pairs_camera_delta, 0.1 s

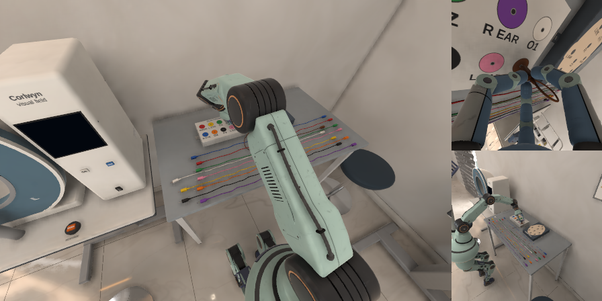R 70 -158 828, 56 30 77, 74 -60 -31, 11, tips 0 -7 143, 14 7 147, -15 8 146. Base. Head -22 52. Camera 629, 0 -62 -79

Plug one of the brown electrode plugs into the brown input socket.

position x=-1 y=-3 z=-4 grip=+3 thumb thumb_x=+0 thumb_y=-6 thumb_z=+1 index index_x=+1 index_y=+1 index_z=+0 middle middle_x=+0 middle_y=+0 middle_z=+0 | base forward=+0 left=+0 turn_left=+0.0
